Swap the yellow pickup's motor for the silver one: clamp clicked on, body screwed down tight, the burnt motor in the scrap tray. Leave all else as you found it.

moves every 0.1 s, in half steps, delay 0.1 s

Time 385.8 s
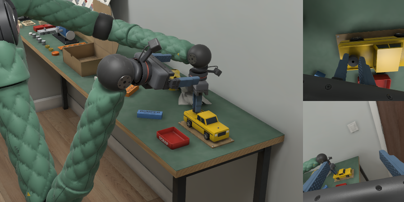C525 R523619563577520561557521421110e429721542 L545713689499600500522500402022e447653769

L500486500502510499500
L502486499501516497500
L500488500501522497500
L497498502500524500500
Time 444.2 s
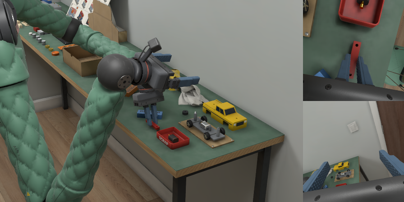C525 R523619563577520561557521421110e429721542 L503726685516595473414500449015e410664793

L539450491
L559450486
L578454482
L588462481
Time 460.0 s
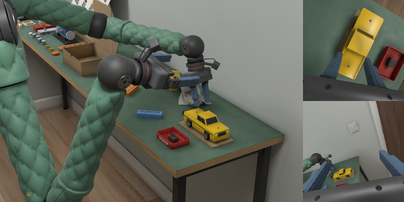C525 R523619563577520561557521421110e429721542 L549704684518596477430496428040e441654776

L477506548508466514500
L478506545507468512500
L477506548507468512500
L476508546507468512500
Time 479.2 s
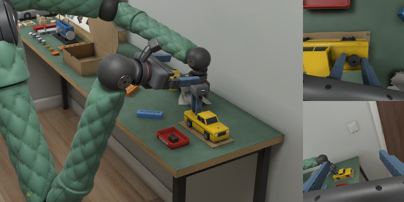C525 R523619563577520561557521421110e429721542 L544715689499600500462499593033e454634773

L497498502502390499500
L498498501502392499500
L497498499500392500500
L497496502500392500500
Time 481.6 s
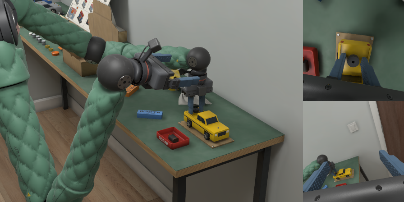C525 R523619563577520561557521421110e429722542 L544715689499600500590501544033e439676758

L498498501500500500478
hold
hold
hold
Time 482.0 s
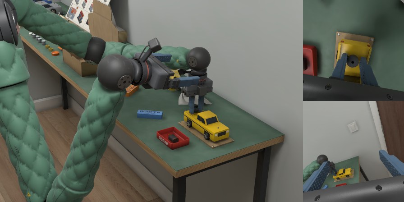C525 R523619563577520561557521421110e429722542 L544715689499600500589501545023e439676757

hold
hold
L501496502502508499500
L501496502502544499500
L501496502499580498500e514472513
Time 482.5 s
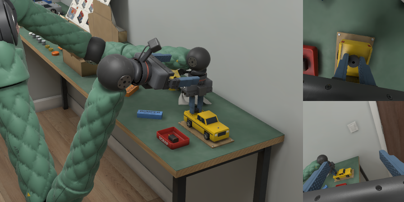C525 R523619563577520561557521421110e429722542 L544715689499600500590501543022e439676757

L499496503499598498500
L499496503499602498500
L501496502499606498500
L501496502499606498500
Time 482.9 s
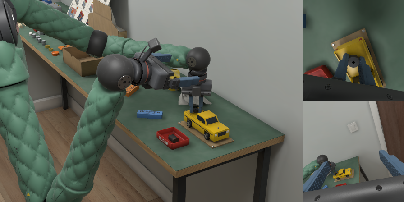C525 R523619563577520561557521421110e429721542 L544715689499600500598501479022e442669762

L501496502499604498500
L501496502500604500500
L501496502500604500500
L501496502498604501500
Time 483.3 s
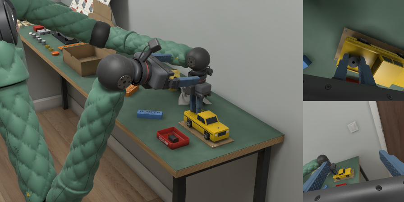C525 R523619563577520561557521421110e429721542 L544715689499600501555501416022e445660767

L501496502498606501500
L501496502499606498500
L501496502499606498500
L501496502499604498500
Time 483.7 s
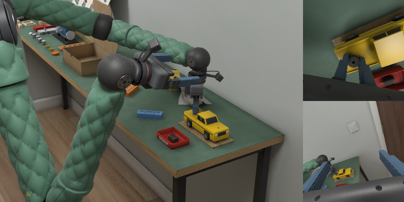C525 R523619563577520561557521421110e429721542 L544715689499600500481500402022e447653769

L500496500497602499500
L500496500498604501500
L500496500498604501500
L500496500498604501500
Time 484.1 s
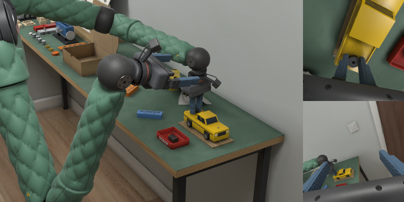C525 R523619563577520561557521421110e429721542 L544715689499600501418500442022e450646771

L500496500498604501500
L500496500498604501500
L500496500498606501500
L500496500498606501500
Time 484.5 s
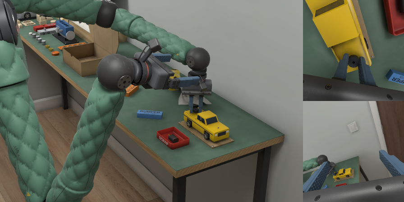C525 R523619563577520561557521421110e429721542 L544715689500600501401500515022e451640773

L500496500498604501500
L500496500498604501500
L500496500500604500500
L500496500500602500500
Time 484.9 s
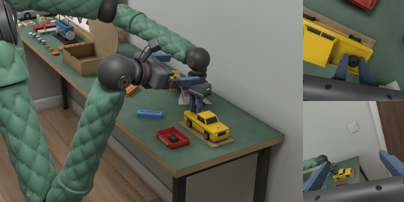C525 R523619563577520561557521421110e429721542 L544715689500600500440500580022e453635773

L500496500500606500500
L500496500500606500500
L500496500500604500500
L500496500500598500500
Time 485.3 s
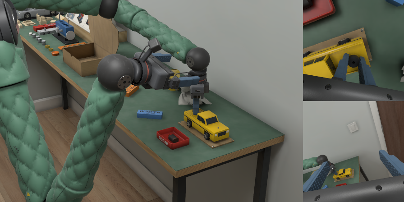C525 R523619563577520561557521421110e429721542 L544715689500600500512500599022e455630773

L500496500500562500500
L500496500500524500500
hold
hold
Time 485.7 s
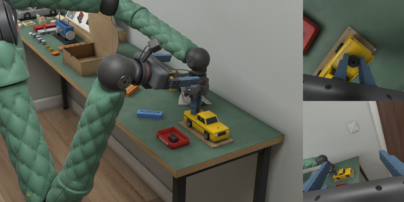C525 R523619563577520561557521421110e429721542 L544715689500600500555500583022e455627773

L498496501
hold
hold
hold
L497496502
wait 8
L498496501500496500511
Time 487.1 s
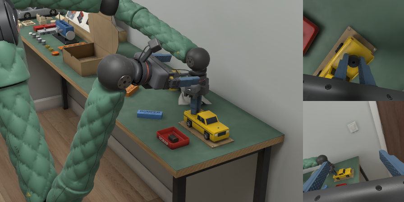C525 R523619563577520561557521421110e429721542 L544715689500600500555500583022e455627774

L500496500500486500500
L500496500500450500500
L498496501500412500500
L497498502500392500500
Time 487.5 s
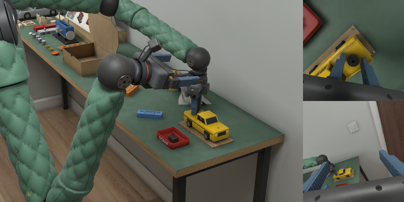C525 R523619563577520561557521421110e429721542 L544715689500600500532500595033e455628773

L498496501500390500500
L498498501500390500500
L497498499500392500500
L497496502500392500500
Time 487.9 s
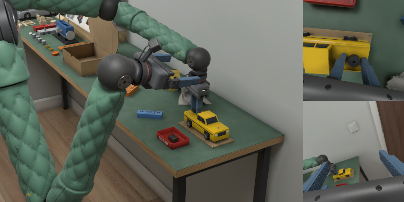C525 R523619563577520561557521421110e429721542 L544715689500600500453500588033e454633773

L497498502500390500500
L497498502502392499500
L498496501502392499500
L497498499500392500500
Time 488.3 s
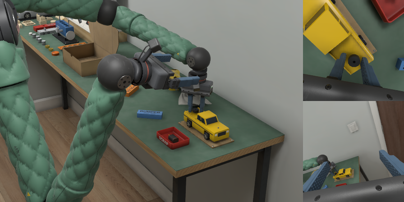C525 R523619563577520561557521421110e429721542 L544715689499600501404499527033e452638773

L498498501500388500500
L498496501502388499500
L497498502502390499500
L497498502499392498500
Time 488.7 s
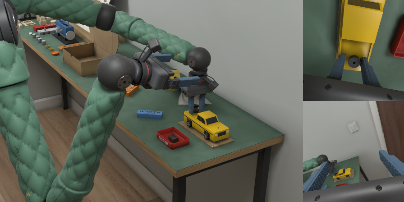C525 R523619563577520561557521421110e429721542 L544715689499600501415499447033e450643772

L496498500499392498500
L498496501502390499500
L497498499502392499500
L498498501500392500500
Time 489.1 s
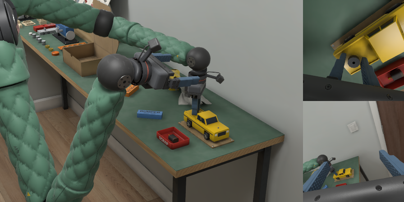C525 R523619563577520561557521421110e429721542 L544715689499600500480500402033e448650770

L497498502500392500500
L498496501502392499500
L497498502502390499500
L498496501500390500500
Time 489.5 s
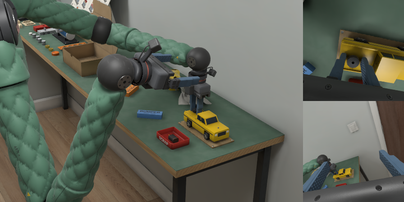C525 R523619563577520561557521421110e429721542 L544715689500600500557501418033e446657768

L497498499500390500500
L498498501502392499500e491546468
L498498501502390499500
L497498502500392500500
